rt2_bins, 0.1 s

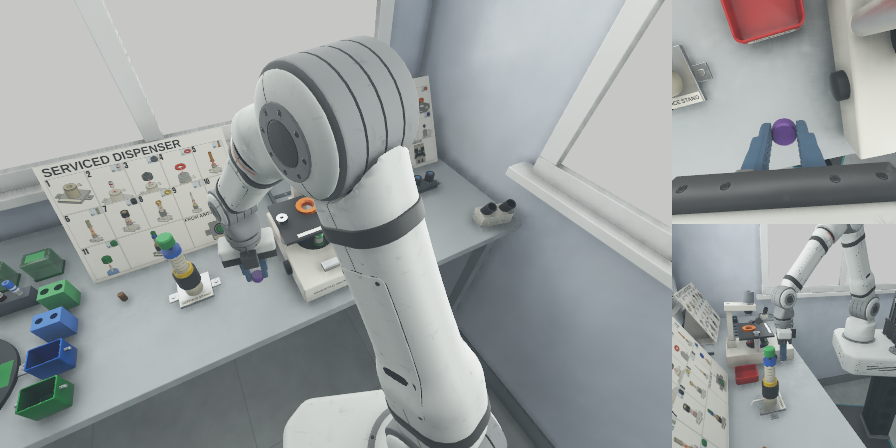R 433 277 934, 0 0 -100, 18 -98 0, 26. Base. Camera 3 141 1525, 69 -8 -72, -11 -99 0

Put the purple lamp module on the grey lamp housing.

0 134 122 147 128 128 128 253 128 128 128
